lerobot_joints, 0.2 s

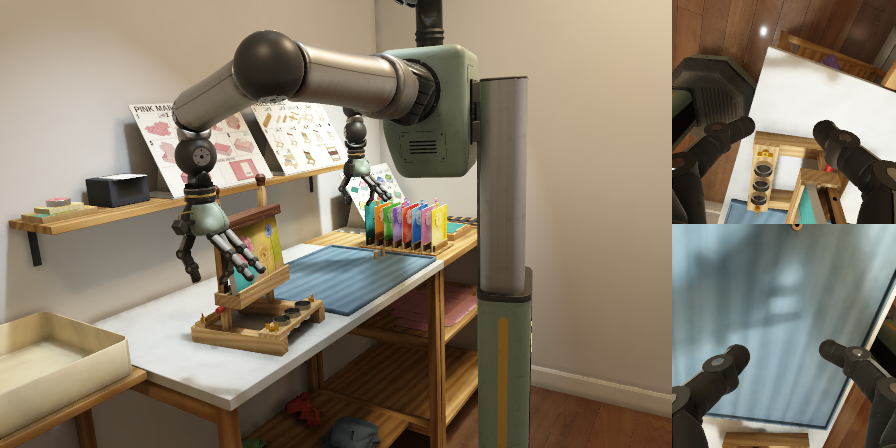R joints 107 84 -114 119 -83 -2 -55, 385 -442 239, 0 0 -100, -100 0 0, 52, tips 0 -36 145, 23 102 129, 0 34 146, -23 102 129. L joints 119 75 -128 116 -78 3 -51, 420 419 250, 0 0 -100, 100 0 0, 44, tips 0 32 145, 23 -102 130, 0 -30 146, -23 -102 130. Torso joints 863. Base. Camera -172 1282 560, 34 -92 -21, -94 -34 -6
{"right_j1.pos": 107.4, "right_j2.pos": 83.9, "right_j3.pos": -114.2, "right_j4.pos": 119.1, "right_j5.pos": -82.7, "right_j6.pos": -1.8, "right_j7.pos": -55.3, "right_grip.pos": 41, "right_thumb_x.pos": 0.0, "right_thumb_y.pos": -35.6, "right_thumb_z.pos": 145.0, "right_index_x.pos": 23.0, "right_index_y.pos": 102.5, "right_index_z.pos": 129.3, "right_middle_x.pos": 0.0, "right_middle_y.pos": 34.4, "right_middle_z.pos": 146.4, "right_ring_x.pos": -23.0, "right_ring_y.pos": 102.4, "right_ring_z.pos": 129.1, "left_j1.pos": 119.3, "left_j2.pos": 74.8, "left_j3.pos": -128.0, "left_j4.pos": 116.1, "left_j5.pos": -77.9, "left_j6.pos": 2.6, "left_j7.pos": -50.9, "left_grip.pos": 35, "left_thumb_x.pos": 0.0, "left_thumb_y.pos": 31.6, "left_thumb_z.pos": 145.1, "left_index_x.pos": 23.0, "left_index_y.pos": -101.9, "left_index_z.pos": 129.6, "left_middle_x.pos": 0.0, "left_middle_y.pos": -29.7, "left_middle_z.pos": 146.4, "left_ring_x.pos": -23.0, "left_ring_y.pos": -102.3, "left_ring_z.pos": 129.5, "t1.pos": 863.4, "forward.pos": 0.0, "left.pos": 0.0, "turn_left.pos": 0.0}

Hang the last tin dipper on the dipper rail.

{"done": true}
